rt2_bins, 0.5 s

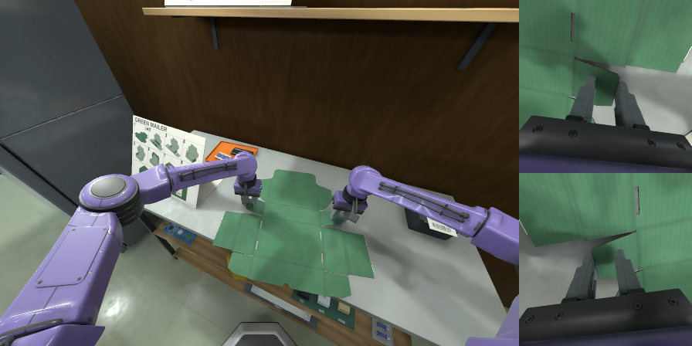R 488 -298 44, 1 6 -100, 20 98 6, 30. L 556 38 43, -1 -5 -100, 19 98 -5, 30. Base. Head 0 44. Camera 131 0 621, 72 0 -69, 0 -100 0

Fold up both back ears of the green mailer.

0 133 157 153 141 126 129 179 122 100 152 114 131 128 179 128 128 128 128 128
